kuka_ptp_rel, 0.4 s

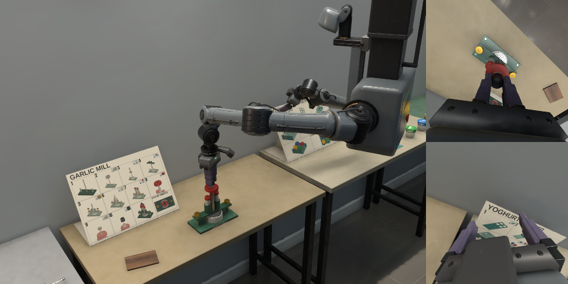R joints 20 49 -28 134 23 -100 3, 514 -337 1140, 71 -40 -58, -3 -84 54, 94. L joints 104 42 -117 79 -74 14 130, 563 343 1020, 0 0 -100, -7 100 0, 26. Torso joints 480. Base. Camera -252 1641 1919, 47 -77 -43, -86 -51 -4

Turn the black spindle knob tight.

R: PTP_REL {A1 0.06, A2 -0.07, A3 0.13, A4 0.05, A5 0.02, A6 -0.15, A7 -0.18}
L: PTP_REL {A1 3.73, A2 -1.68, A3 -6.67, A4 1.37, A5 3.95, A6 3.00, A7 -46.43}
L: GRIP(0.5)
SET_torso({t1 -1.1})
